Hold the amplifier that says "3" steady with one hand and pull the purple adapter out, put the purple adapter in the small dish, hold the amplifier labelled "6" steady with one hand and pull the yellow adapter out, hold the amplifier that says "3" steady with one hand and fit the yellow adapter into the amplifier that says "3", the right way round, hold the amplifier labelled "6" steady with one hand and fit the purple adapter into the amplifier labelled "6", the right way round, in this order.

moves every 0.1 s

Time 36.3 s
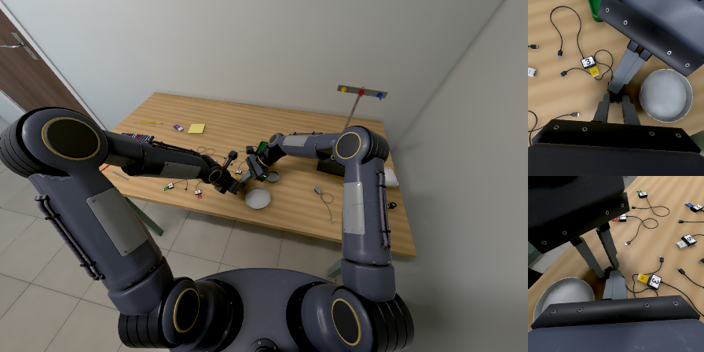C552 R476659365432569473463500593000e555575329 L473659360526591533579500438022e425547301

R505480500 L495473493
R509464502501500499540e509482489 L493463489500500500528
R518461504501500500540e513483489 L489462484
R524465507500500500540e514486490 L487465482
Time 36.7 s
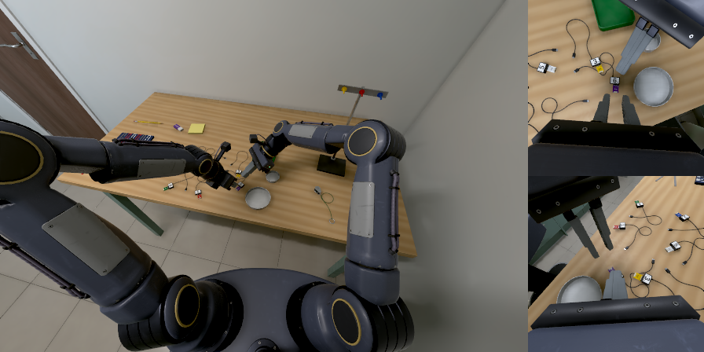C552 R481645366433569474463499593000e558568325 L469644355526591533579500438022e420542288

R520475506500500500540e510491493 L489475485
R515484505500500500540 L493484489
R508493502500500500528 L497492494
hold
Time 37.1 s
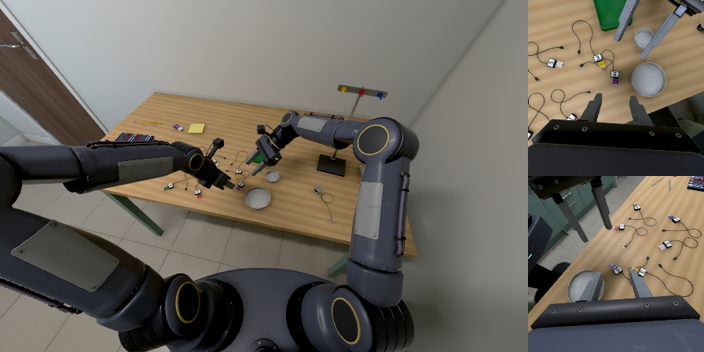C552 R486639368433570474463499593050e562565322 L467638351526591533579500438050e418539278

L500500500
hold
hold
hold
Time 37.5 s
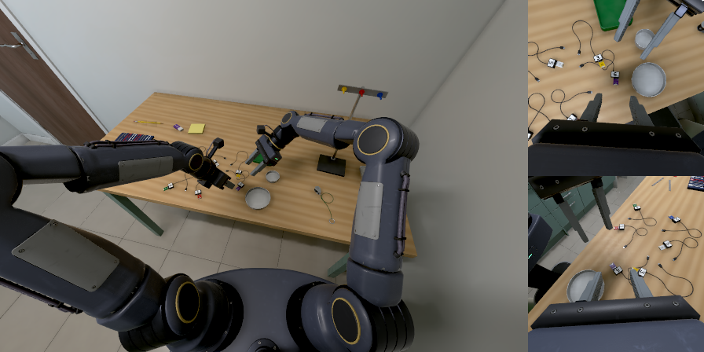C552 R486639368433570474463499593050e562565322 L467638352526591533579500438050e418539278

hold
hold
R501499499
hold
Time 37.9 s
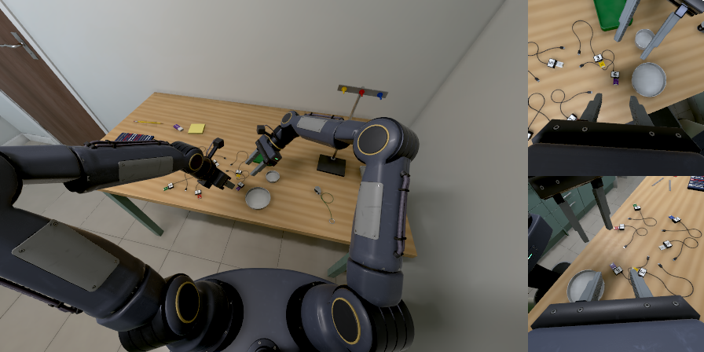C552 R486639368433570474463499593050e562565322 L467638352526591533579500438050e418539278

hold
R501500499
hold
hold
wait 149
done
